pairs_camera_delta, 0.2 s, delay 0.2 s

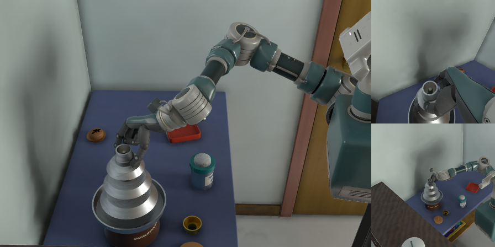R -151 79 1121, -43 88 19, -70 -46 55, 32, tips 15 14 124, 15 76 126, 7 45 63, -10 43 56, -22 42 51. Base. Camera 1051, 0 -78 -63

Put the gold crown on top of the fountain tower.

position x=+19 y=-15 z=+5 grip=+14 thumb thumb_x=+0 thumb_y=-9 thumb_z=+0 index index_x=+0 index_y=+12 index_z=+0 middle middle_x=+0 middle_y=-1 middle_z=+6 ring ring_x=+0 ring_y=-1 ring_z=+4 little little_x=+0 little_y=-1 little_z=+4 | base forward=+0 left=+0 turn_left=+0.0
